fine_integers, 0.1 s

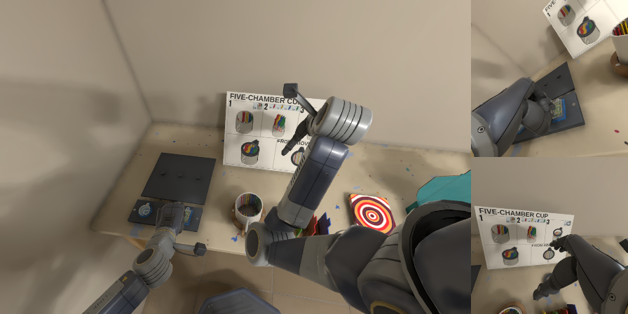R 456 -281 1097, 27 25 -93, 64 -77 -2, 96, tips 15 -12 123, 21 106 124, 4 106 125, -13 107 122, -28 104 102. L 429 81 845, 37 -8 -92, -90 20 -38, 0, tips 21 -44 81, 17 -48 124, 6 -44 74, -10 -40 66, -23 -38 60. Base. Camera 106 -19 1517, 61 -16 -78, -25 -97 0
45569,-28144,109652,-27742,-9886,-5216,9600,1493,-1203,12306,2112,10565,12424,394,10633,12532,-1255,10668,12163,-2816,10436,10223,42889,8138,84476,-17874,22368,-4399,0,2141,-4411,8055,1720,-4768,12448,598,-4383,7434,-970,-4042,6599,-2263,-3831,5959,0,0,0

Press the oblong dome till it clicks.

45603,-28138,109621,-27748,-9893,-5235,9600,1492,-1200,12307,2112,10562,12425,393,10631,12533,-1256,10666,12164,-2816,10434,10224,43174,8838,85518,-18063,22203,-4357,0,2137,-4410,8051,1722,-4660,12438,599,-4383,7425,-969,-4045,6593,-2261,-3832,5951,9,0,-3
